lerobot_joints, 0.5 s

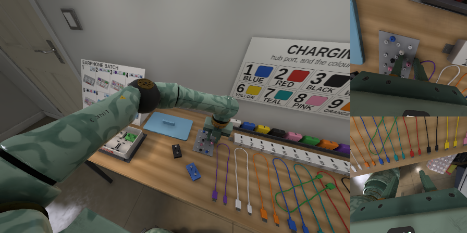R joints 121 107 -96 135 139 -127 73, 304 -439 931, 1 0 -100, 0 -100 0, 56. L joints 101 -3 -110 60 122 -85 86, 564 -33 780, 0 0 -100, -2 -100 0, 28. Torso joints 223. Base. Camera 194 27 1260, 67 24 -70, 34 -94 0
{"right_j1.pos": 121.4, "right_j2.pos": 107.5, "right_j3.pos": -95.7, "right_j4.pos": 135.4, "right_j5.pos": 138.9, "right_j6.pos": -126.6, "right_j7.pos": 73.4, "right_grip.pos": 51, "left_j1.pos": 100.8, "left_j2.pos": -3.2, "left_j3.pos": -110.3, "left_j4.pos": 60.4, "left_j5.pos": 122.2, "left_j6.pos": -84.6, "left_j7.pos": 86.3, "left_grip.pos": 26, "t1.pos": 223.3, "forward.pos": 0.0, "left.pos": 0.0, "turn_left.pos": 0.0}

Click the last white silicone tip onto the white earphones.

{"right_j1.pos": 121.4, "right_j2.pos": 107.5, "right_j3.pos": -95.7, "right_j4.pos": 135.4, "right_j5.pos": 138.9, "right_j6.pos": -126.6, "right_j7.pos": 73.4, "right_grip.pos": 51, "left_j1.pos": 102.7, "left_j2.pos": -2.5, "left_j3.pos": -109.6, "left_j4.pos": 62.3, "left_j5.pos": 123.8, "left_j6.pos": -86.0, "left_j7.pos": 87.6, "left_grip.pos": 26, "t1.pos": 223.3, "forward.pos": 0.0, "left.pos": 0.0, "turn_left.pos": 0.0}
